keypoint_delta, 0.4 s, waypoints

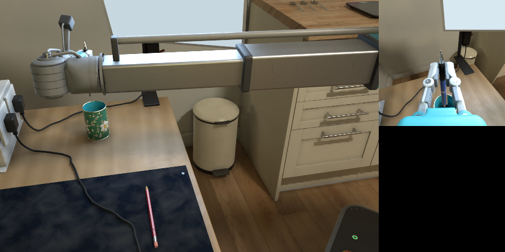R -256 326 841, 7 14 99, 100 1 -8, 8. Camera 1329, 0 54 84, 100 0 0

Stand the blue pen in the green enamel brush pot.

R500571500507500499491500501
